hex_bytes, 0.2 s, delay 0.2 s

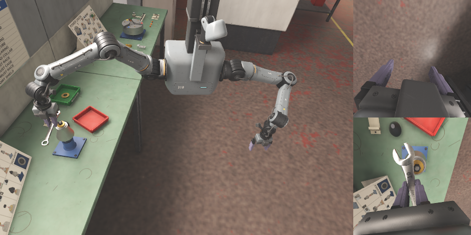R -541 900 773, 0 100 1, 100 0 9, 19. L 625 1199 909, 0 100 0, -100 0 -9, 94. Base. Camera 2043, 6 72 69, 100 -8 0

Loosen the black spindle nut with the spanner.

6E88858BF8048137D1FFF800800800800800800000800800800
